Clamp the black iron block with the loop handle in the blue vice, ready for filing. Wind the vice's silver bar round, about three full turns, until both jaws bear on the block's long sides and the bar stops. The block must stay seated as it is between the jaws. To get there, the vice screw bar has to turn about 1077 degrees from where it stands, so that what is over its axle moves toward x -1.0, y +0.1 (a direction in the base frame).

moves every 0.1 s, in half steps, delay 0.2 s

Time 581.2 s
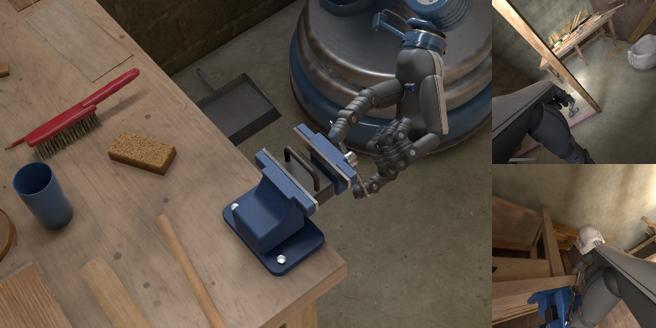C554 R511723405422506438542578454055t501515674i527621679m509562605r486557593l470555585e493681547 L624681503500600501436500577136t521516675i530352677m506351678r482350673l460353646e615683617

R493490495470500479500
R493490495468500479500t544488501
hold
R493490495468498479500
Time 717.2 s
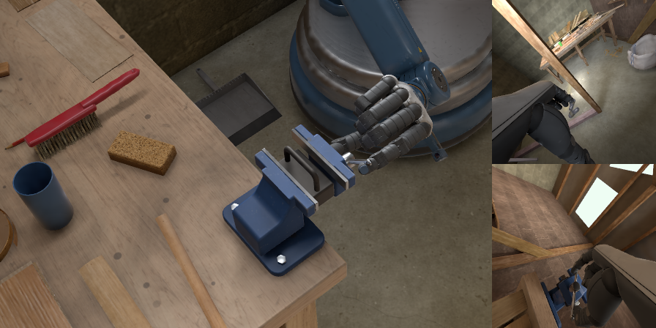C554 R512724404421498438536417457043t493526670i532621679m509562605r486557593l470555585e504681533 L624681503500600500436500577136t521516675i530352677m506351678r482350673l460353646e615683617

R492494499469500489500t531473503
R492494499469500489500t529472502i467532488
R490494499469500489500t531473502
R490494499467500489500t529473502
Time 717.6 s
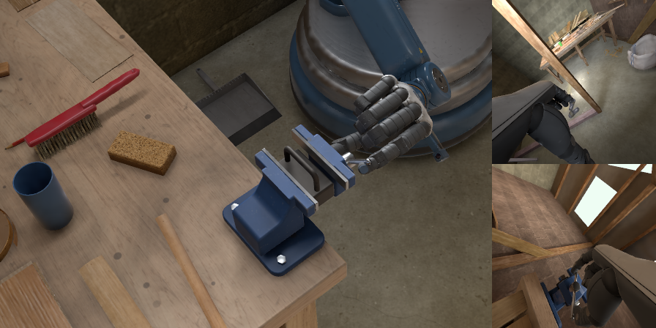C554 R512724403421498438535416458044t493526671i532621679m509562605r486557593l470555585e504681533 L624681503500600500436500577136t521516675i530352677m506351678r482350673l460353646e615683617

Rt531472503
R492494499469500489500t529472503
R492492499469500489500t531471503
R494490497467500489500t528470502i467528488
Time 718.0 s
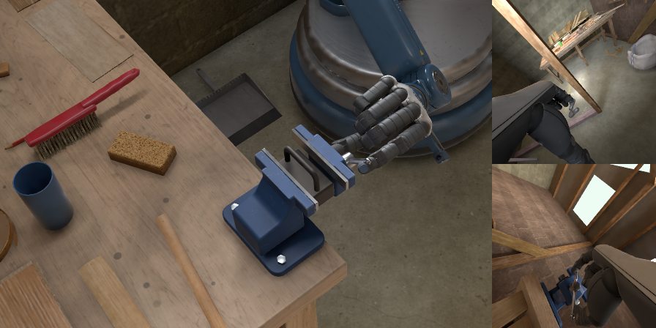C554 R512725404421498438534416459042t493529670i532623679m509562605r486557593l470555585e505681532 L624681503500600500436500577136t521516675i530352677m506351678r482350673l460353646e615683617

Rt531470503i467528489
R494490499467500489500t528470503
Rt531470503i468527489
R492490499t529470502
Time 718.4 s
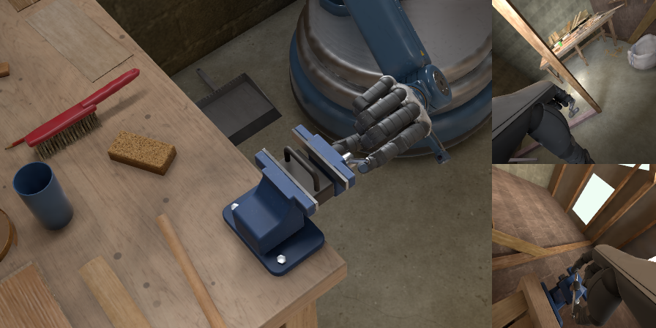C554 R511725404421498438533415460042t493529670i532624679m509562605r486557593l470555585e506681532 L624681503500600500436500577136t521516675i530352677m506351678r482350673l460353646e615683617

R492490499467500489500t531470502i468526489
Rt529470502
Rt531469503
R494490499467500489500t529469503i468525490
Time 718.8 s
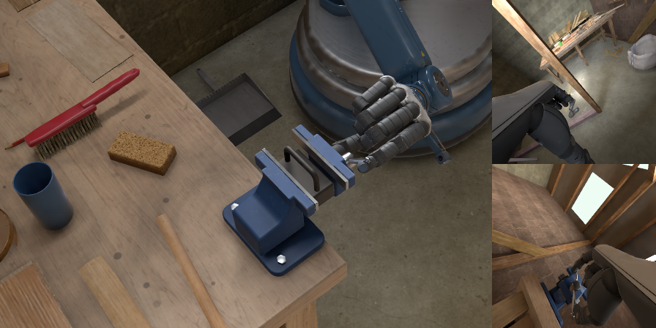C554 R512725404421498438533414461042t493529670i532623679m509562605r486557593l470555585e506681531 L624681503500600500436500577136t521516675i530352677m506351678r482350673l460353646e615683617

Rt530468503i468523490
Rt528469503i468522491
R496488496467500489500t530469503
R496486496t528468503i468519492
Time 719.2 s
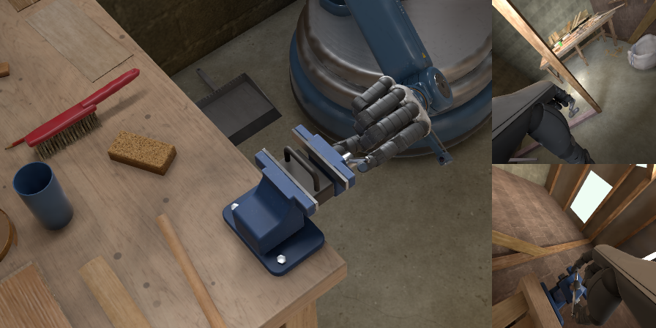C554 R511725404421499438531413462041t493531670i532625678m509562605r486557593l470555585e507681531 L624681503500600500436500577136t521516675i530352677m506351678r482350673l460353646e615683617

Rt530467503i468518492
R496486496467500489500t528468503
Rt530467503i469517492
R494488497467502489500t528468502i469517492
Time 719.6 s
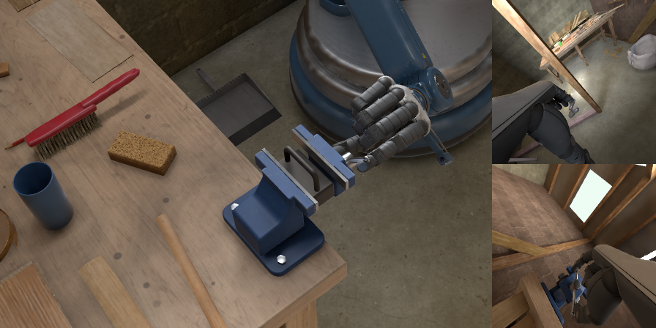C554 R511725404421499438531413462041t494531670i532626679m509562605r486557593l470555585e507681531 L624681503500600500436500577136t521516675i530352677m506351678r482350673l460353646e615683617

R492488499467502489500t530469502
Rt528469502i469517492
R492490499t531470503
R492490499467502489500t529469503i470516493
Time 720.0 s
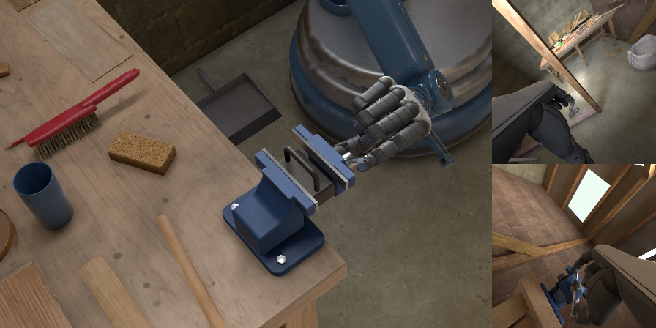C554 R512725403421498438530412464042t493529670i532623679m509562605r486557593l470555585e508681530 L624681503500600500436500577136t521516675i530352677m506351678r482350673l460353646e615683617

Rt531469503
R494490499467500489500t529469503
R494488499466500487500t531469503i470514493
Rt529468503i470512493
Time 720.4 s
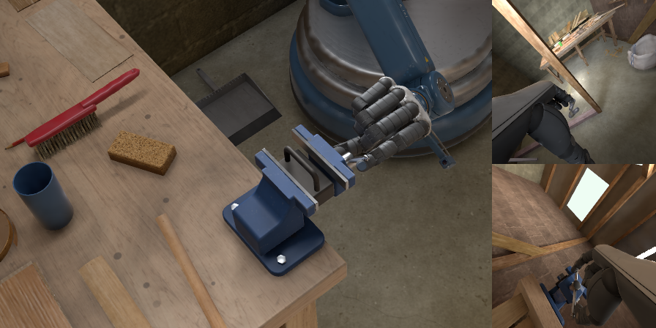C554 R512725404421498439530411465041t493531670i532624679m509562605r486557593l470555585e509681529 L625681503500600500436500577136t521516675i530352677m506351678r482350673l460353646e615683617

Rt530465503i470509493
R496484496467502489500t528467503i470509494 L498498500
R496484496465502490500t530466503i470508494
Rt528467503i470507495
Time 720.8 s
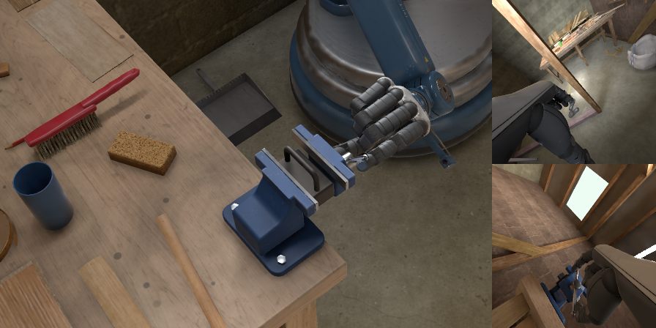C554 R511725404421499438529411466040t493533670i532627678m509562605r486557593l470555585e509681529 L625681503500600500436500577136t521516675i530352677m506351678r482350673l460353646e615683617

R494486499t530467503i470507495
R494484499467502489500t530467503i471505495
Rt529466503i471504495
R494484499466502487500t531467503i471504495
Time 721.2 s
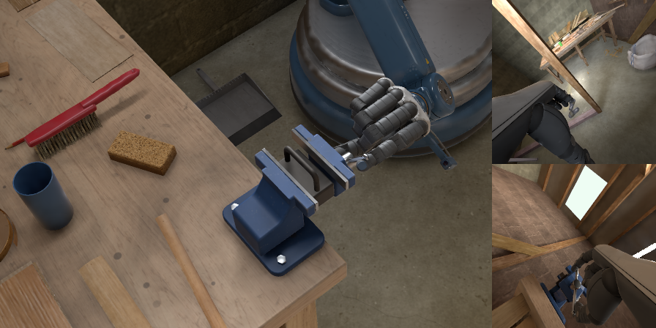C554 R511726404421498438528410467040t493534669i533627679m509562605r486557593l470555585e510681528 L625681503500600500436500577136t521516675i530352677m506351678r482350673l460353646e615683617

Rt530467503i471503495
R494486499466502487500t529468503i471503496
Rt531469503i471504496
Rt531470503
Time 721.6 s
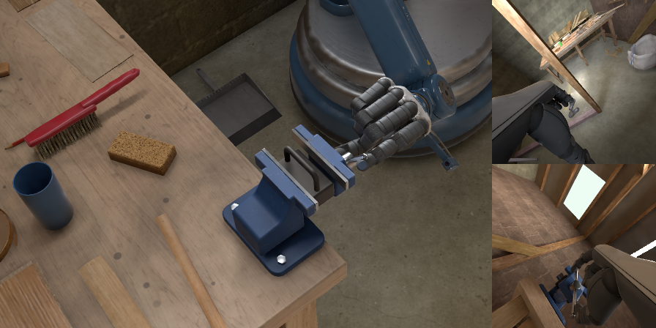C554 R512725403421497438528409469041t492530670i533623679m509562605r486557593l470555585e511681527 L625681503500600500436500577136t521516675i530352677m506351678r482350673l460353646e615683617

R490488501468504487500t529469503i471504495
Rt531469503i471503495
R490490501468502487500t531469503i471503495
R490490501468502487500t530470503
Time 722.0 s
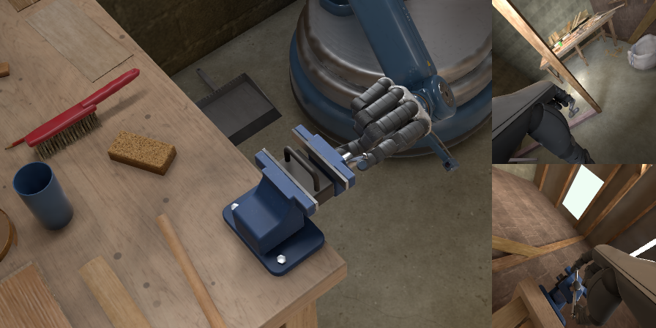C554 R512725403422497438527409470041t492530670i533622679m509562605r486557593l470555585e511681527 L625681503500600500436500577136t521516675i530352677m506351678r482350673l460353646e615683617

R490488501468504487500t531470503
R494486499466504487500t530467503i471501496
Rt529468503i471500496
R492486499468502487500
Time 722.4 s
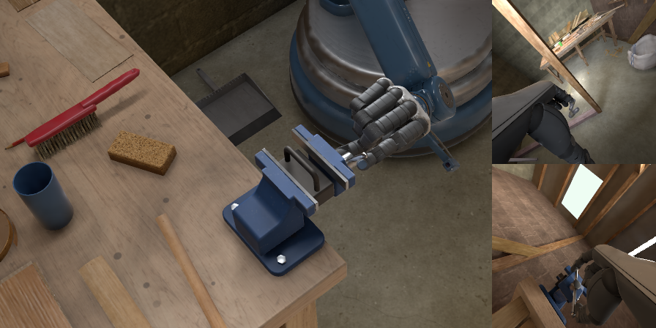C554 R512725404422497438526408471040t493532670i534624679m509562605r486557593l470555585e512680526 L625681503500600500436500577136t521516675i530352677m506351678r482350673l460353646e615683617

Rt530467503i471498496
R494484497466504487500t530466503i471497496
Rt529467503
Rt531468503i472498496
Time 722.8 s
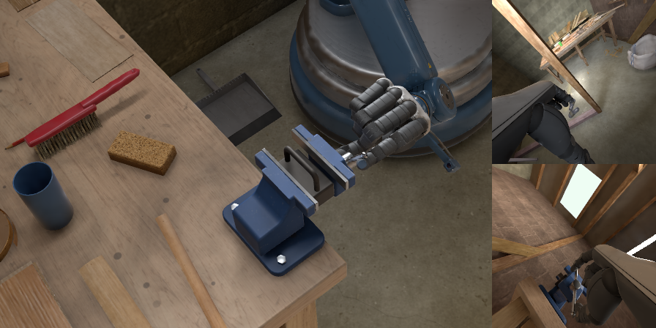C554 R512725404422497438526408472040t493532670i534624679m509562605r486557593l470555585e512680526 L625681503500600500436500577136t521516675i530352677m506351678r482350673l460353646e615683617

Ri472496496
R494482497468504487500t529466503
Ri472494497
Rt529468503
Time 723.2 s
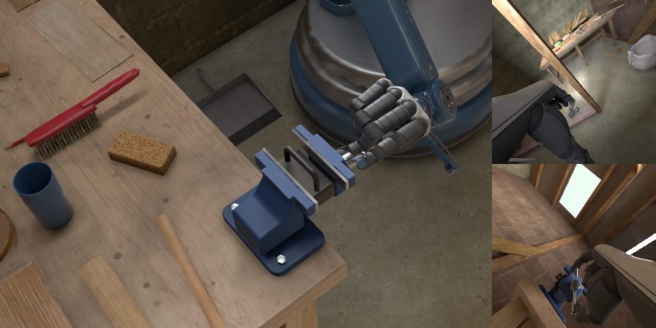C554 R512725404421496438526407473039t493533670i534625679m509562605r486557593l470555585e513680525 L625681503500600500436500577136t521516675i530352677m506351678r482350673l460353646e615683617

R490488499470502487500
Ri473497496
R488492501470504487500t531471503
R488490501470504487500t530471502
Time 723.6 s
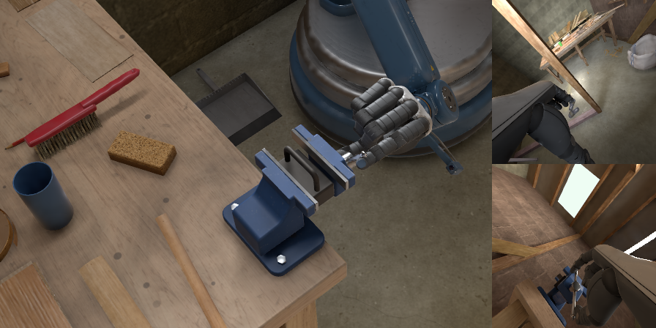C554 R512724403421496438525407474041t492528670i534620679m509562605r486557593l470555585e514680525 L624681503500600500436500577136t521516675i530352677m506351678r482350673l460353646e615683617

R490490501t531470502
R490490501470504485500i473498496
R490488501t530470503
R490490501470504487500t531471503
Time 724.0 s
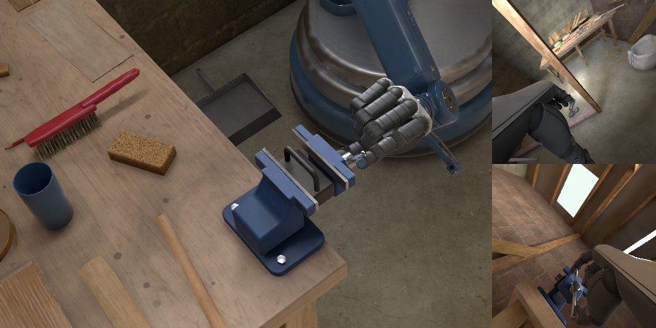C554 R512724403421496438524406475041t492529670i534620679m509562605r486557593l470555585e514680524 L625681503500600500436500577136t521516675i530352677m506351678r482350673l460353646e615683617

R490490501468504487500i473500497
Rt532471503
R492486501468504485500t531470503
Rt529468503i472497496
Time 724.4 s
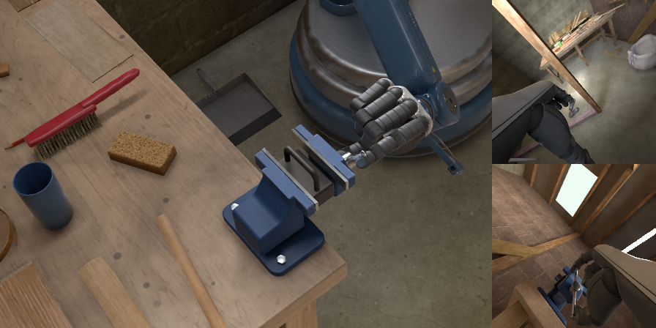C554 R512724403421496438524406476041t492529670i534620679m509562605r486557593l470555585e515680523 L625681503500600500436500577136t521516675i530352677m506351678r482350673l460353646e615683617

R494482499468504485500t531468503
Rt529468503i472497496
R492484499468504485500t531468503
R492484499i472497497
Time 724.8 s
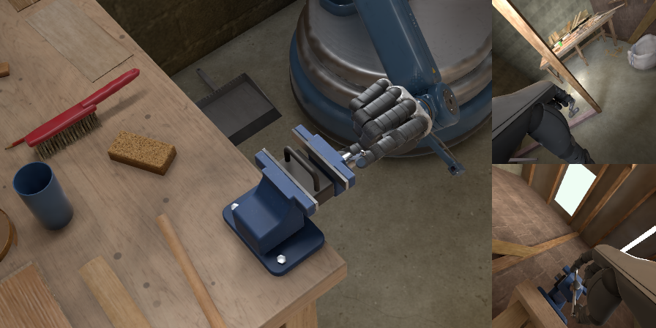C554 R512725403422496438522405477040t492531670i535622679m509562605r486557593l470555585e515680523 L625681503500600500436500577136t521516675i530352677m506351678r482350673l460353646e615683617

R492484499
R492482499468506485500i471496497
Rt529469502i472496496
Rt531470503
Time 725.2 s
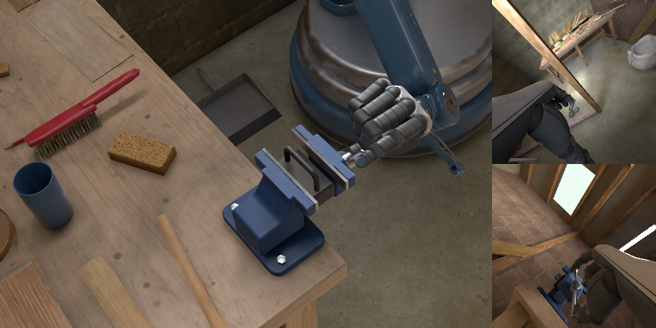C554 R512725403422496438522405478040t493531670i535622679m509562605r486557593l470555585e515680523 L625681503500600500436500577136t521516675i530352677m506351678r482350673l460353646e615683617

R490488501470504485500
Rt530472503i472499496
Rt530471503i472500496
R490484499468506487500t531470503i471499496
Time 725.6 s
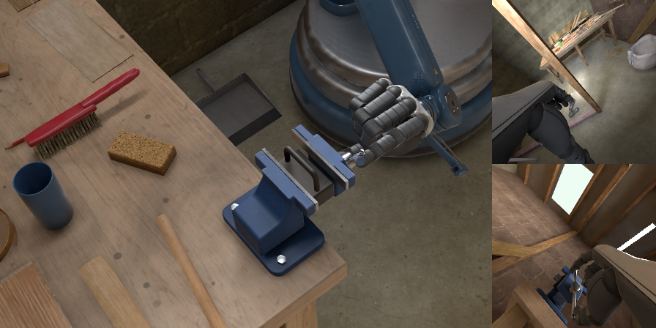C554 R512724403422496438521404480041t491528670i535619679m509562605r486557593l470555585e516680522 L625681503500600500436500577136t521516675i530352677m506351678r482350673l460353646e615683617

R492484499t529468503
R492482499468506485500t531468503
Rt530467503i471495497
Rt528466503
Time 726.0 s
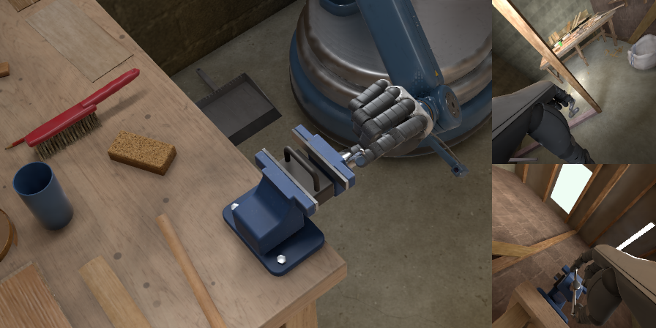C554 R512725403422496438520404481038t493533670i536623679m509562605r486557593l470555585e517679522 L625681503500600500436500577136t521516675i530352677m506351678r482350673l460353646e615683617

R492482499468504487500t530468503i470496497
Rt529470502
R490486499470504485500t531469503i471498496
Rt528468503
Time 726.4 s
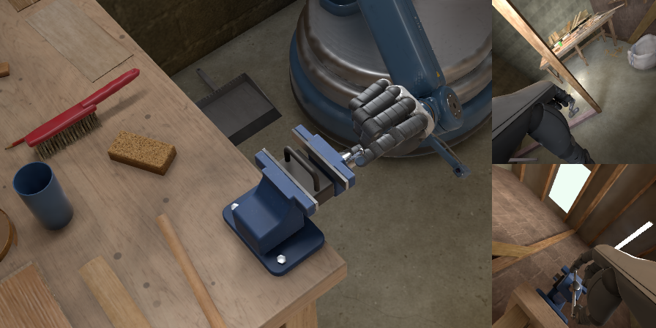C554 R512724403421496438519403483040t492529670i536620679m509562605r486557593l470555585e518679521 L624681503500600500436500577136t521516675i530352677m506351678r482350673l460353646e615683617

Rt530468503
R494480497468506485500t528467503i470495496
Rt530466503i470493496
Rt528465503i470493496
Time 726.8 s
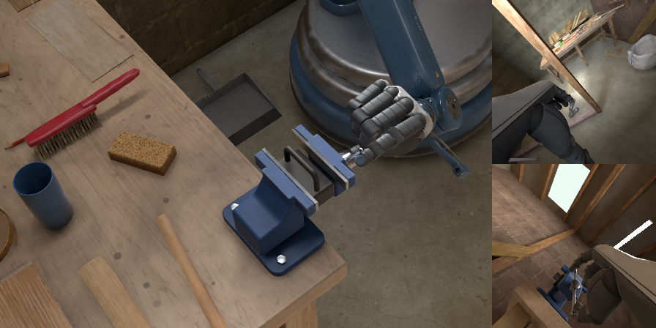C554 R512725404422496438518403483038t494534670i537624679m509562605r486557593l470555585e518679521 L625681503500600500436500577136t521516675i530352677m506351678r482350673l460353646e615683617

Rt530466503i470492496
R493476495468506485500t528465503i470491497
Rt529466503i470491497
R494480497468506487500t528466503i470491497
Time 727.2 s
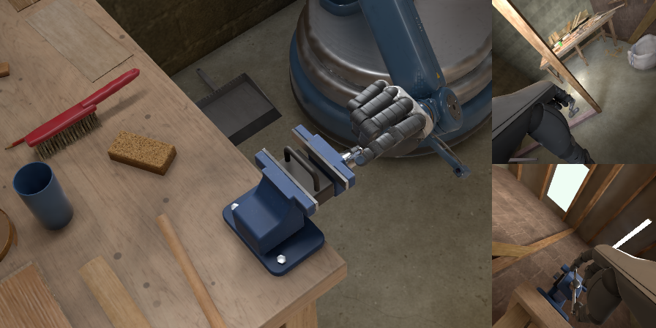C554 R512725404422496438517403484037t494534670i538624678m509562605r486557593l470555585e519679520 L625681503500600500436500577136t521516675i530352677m506351678r482350673l460353646e615683617

Rt530468503
R494480497470506485500t528466503
Rt529465503i470490497
R493478495468506485500t527465503
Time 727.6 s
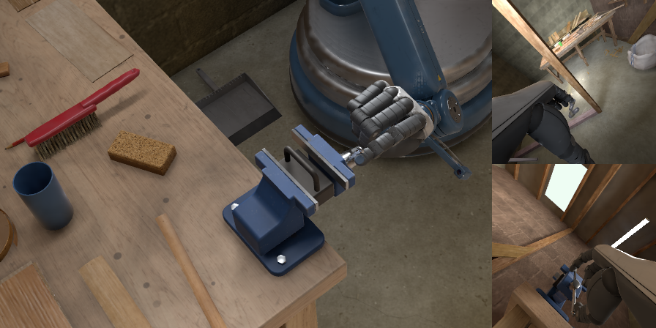C554 R512725404422495438517403485037t494534670i538623679m509562605r486557593l470555585e520679519 L625680503500600500436500577136t521516675i530352677m506351678r482350673l460353646e615683617

Rt530467503i471491497
R492480497470506485500t528466503i471491496
Rt529464503
R493476495468506485500t527464503i470488496
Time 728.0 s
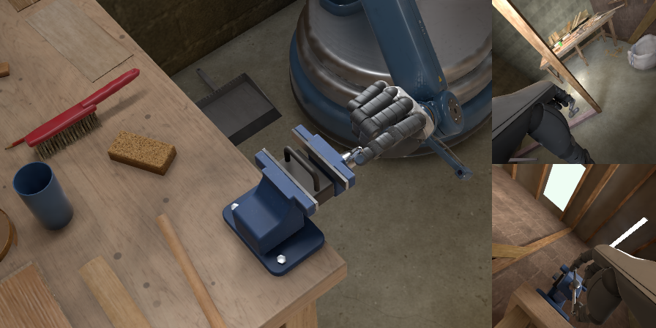C554 R512725404422495438516402487036t494535670i538624679m509562605r486557593l470555585e521678518 L625680503500600500436500577136t521516675i530352677m506351678r482350673l460353646e615683617

Rt529465503
R493476495470508485500t527463503
R493474493470508485500t529464503i470488497
R491478495470506485500t528465503
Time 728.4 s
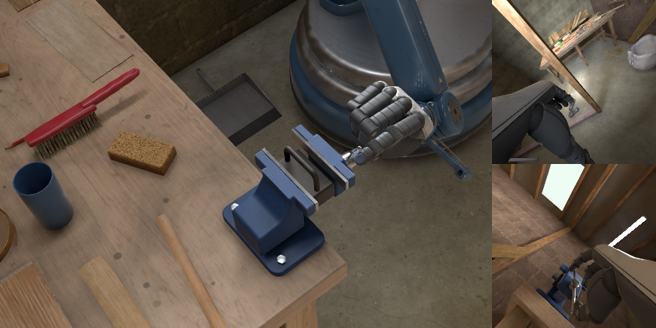C554 R512725404422495438516402488035t495535670i539622679m509562605r486557593l470555585e522678517 L625681503500600500436500577136t521516675i530352677m506351678r482350673l460353646e615683617

Rt530468503
R489482495472506483500t529467503
Rt530468503i471493497
Rt529468502i471495496
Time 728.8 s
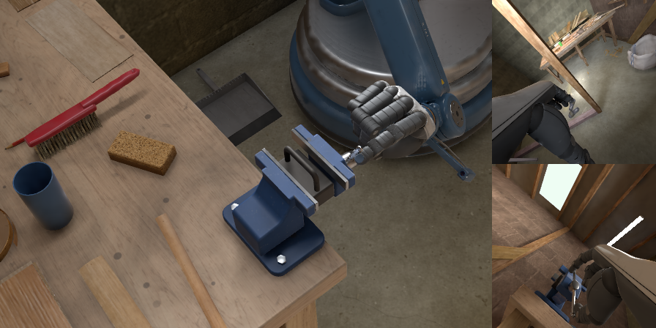C554 R512724404422494438515402491037t493531670i538618679m509562605r486557593l470555585e523678516 L625681503500600500436500577136t521516675i530352677m506351678r482350673l460353646e615683617

R488484497474508485500t531468502
R488484497472508483500t529468502i471497496
R488484497t531469503i470498497
Rt529469503i470499497
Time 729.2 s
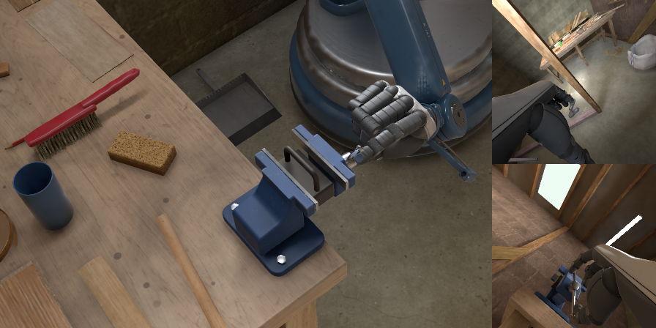C554 R513724403422494438514401492038t493530670i538616679m509562605r486557593l470555585e524677515 L625681503500600500436500577136t521516675i530352677m506351678r482350673l460353646e615683617

R486484498474506485500t531470503i470500497
Rt530470503i470501497
R486486498474506483500t531470503i469502497
Rt531469503i469502497
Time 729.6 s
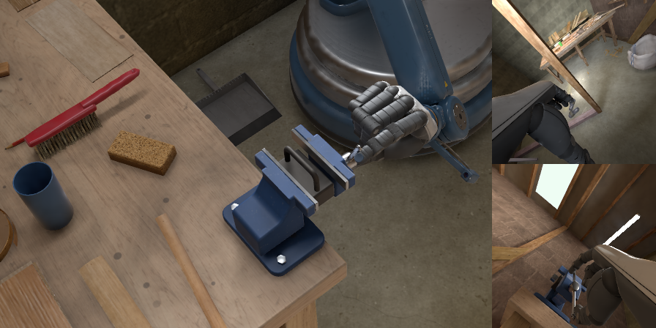C554 R513724403422494438513401494038t491530670i537615679m509562605r486557593l470555585e525677514 L625681503500600500436500577136t521516675i530352677m506351678r482350673l460353646e615683617

Ri469503497
R484488500t532470503i469507496
R484488502476506482500i469508496
Ri469509496
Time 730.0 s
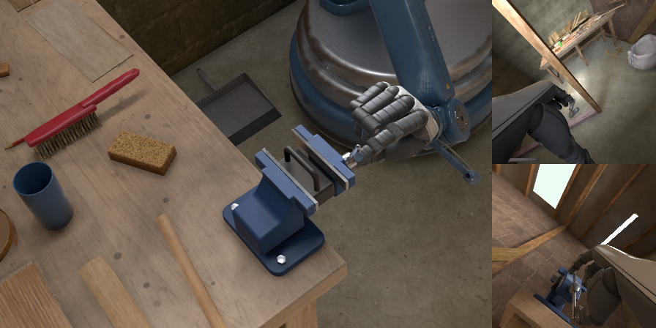C554 R513724403422493438512401495038t490528670i536614680m509562605r486557593l470555585e527676513 L625681503500600500436500577136t521516675i530352677m506351678r482350673l460353646e615683617

Ri469511495
R484488502476506482500i468512495
Ri468513495
Ri468513495
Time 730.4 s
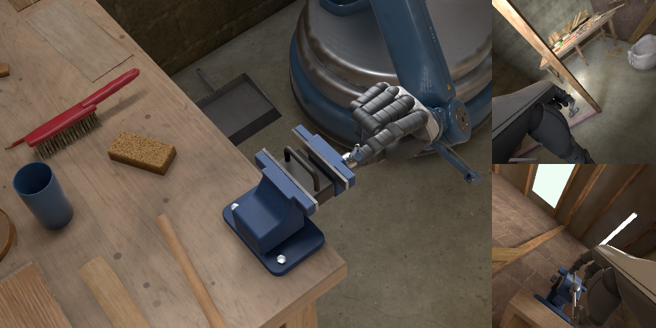C554 R513724403422493438512401496038t490528670i536614679m509562605r486557593l470555585e527676512 L625681503500600500436500577136t521516675i530352677m506351678r482350673l460353646e615683617

R484486502476506484500t532469503i468514495
Ri468515495
R484484502476506484500i468515495
Rt532469503i468516494
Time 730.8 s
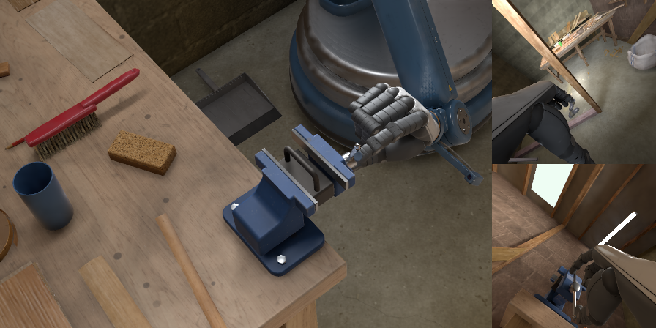C554 R513724403421493439511401497038t490530670i536616679m509562605r486557593l470555585e529675511 L625681503500600500436500577136t521516675i530352677m506351678r482350673l460353646e615683617

Ri468516494
Ri468517494
R482482504478504486500i468517494
R482482504487504493500i468518494
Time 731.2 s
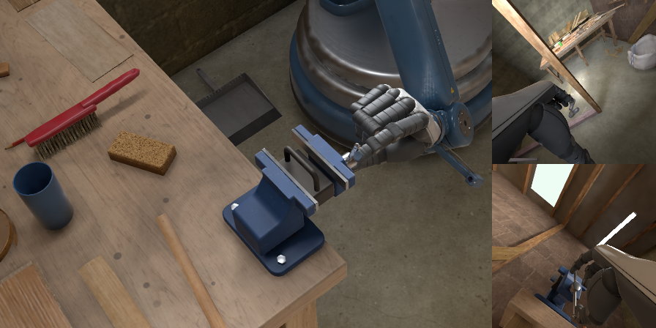C554 R513724403421493439511401497038t489531670i534617679m509562605r486557593l470555585e530675509 L625681503500600500436500577136t521516675i530352677m506351678r482350673l460353646e615683617

R481484506496504500500
R481484506500504504500t532470503i470519494
R481486506501504506500t531472502i472519493e489502509
R481488506501504506500i474520493
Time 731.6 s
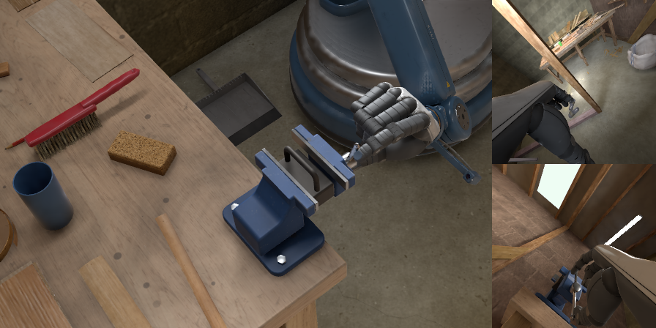C554 R513724403421495439515402490042t492526671i530618679m509562605r486557593l470555585e523678516 L625681503500600501436499577136t521516675i530352677m506351678r482350673l460353646e615683617

R481492506501502506500t523478501i478521494
R479490510501498506500i480521494
R479490512501498506500
R481492510503498508500t517483501i485519495
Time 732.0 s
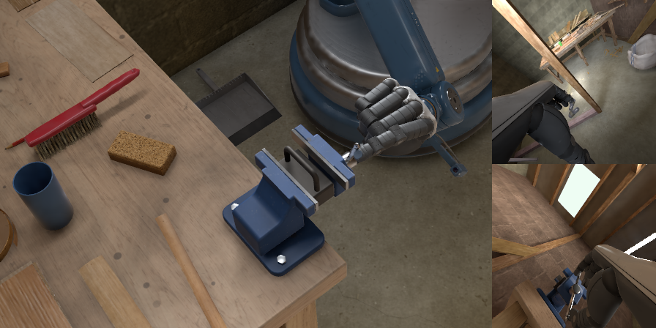C554 R513723402420495440526408473053t501516672i518620677m509562605r486557593l470555585e514681525 L625681503500600501436499577136t521516675i530352677m506351678r482350673l460353646e615683617

R483492506507500509500t514485500
R486488503509500509500t511491500i487515496
R492484501511500511500t502506502i489509497
R496484502515500512500t497512503i490506497
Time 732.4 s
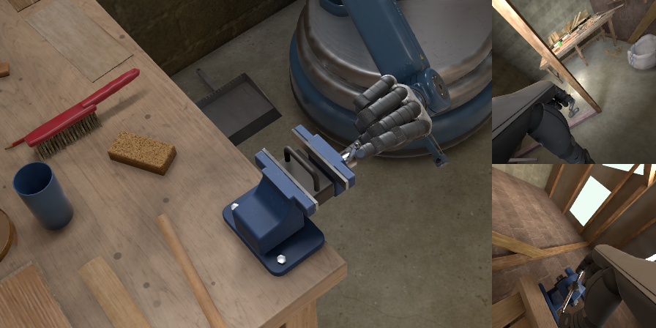C554 R511724404422494438537415461074t519500673i517630677m509562605r486557593l470555585e505681532 L624681503500600501436500577136t521516675i530352677m506351678r482350673l460353646e615683617

R503492508517500512500t498512502i492498498 L500500504
R515498512513498509500t501507501i502486502 L500500502
R526498517509498507500i505484502e502504522
R533498525511500509500i505487502
